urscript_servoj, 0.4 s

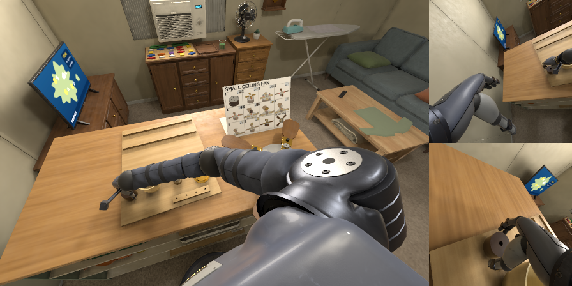R joints 49 4 -80 57 22 -46 52, 592 57 45, 0 1 -100, 95 33 0, 71, tips 15 4 124, 24 90 125, 6 89 125, -10 40 66, -21 39 59. L joints 63 94 -33 138 87 -83 46, 379 332 483, 0 0 -100, -100 0 0, 96, tips 15 12 123, 21 -106 124, 4 -106 125, -13 -107 122, -28 -104 102. Torso joints 913. Base. Head -40 50. Camera 109 -48 761, 49 -41 -77, -64 -77 0
servoj([0.8475, 0.0643, -1.3966, 1.0019, 0.3767, -0.8092, 0.9123]) # right
rq_move(67) # right
set_thumb([0.015, 0.004, 0.124]) # right
set_index([0.024, 0.090, 0.125]) # right
set_middle([0.006, 0.089, 0.125]) # right
set_ring([-0.010, 0.040, 0.066]) # right
set_little([-0.021, 0.039, 0.059]) # right
servoj([1.0981, 1.6340, -0.5807, 2.4069, 1.5139, -1.4436, 0.8084]) # left
rq_move(0) # left
set_thumb([0.015, 0.012, 0.123]) # left
set_index([0.021, -0.106, 0.124]) # left
set_middle([0.004, -0.106, 0.125]) # left
set_ring([-0.013, -0.107, 0.122]) # left
set_little([-0.028, -0.104, 0.102]) # left
set_torso([0.913])
set_base([0.000, 0.000, 0.0000])
set_head([-0.6954, 0.8805])

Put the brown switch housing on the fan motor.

servoj([0.8453, 0.0646, -1.3968, 1.0037, 0.3717, -0.8081, 0.9159]) # right
rq_move(95) # right
set_thumb([0.015, 0.010, 0.124]) # right
set_index([0.024, 0.084, 0.125]) # right
set_middle([0.006, 0.084, 0.125]) # right
set_little([-0.020, 0.039, 0.059]) # right
set_base([0.000, 0.000, -0.0002])
set_head([-0.6943, 0.8799])
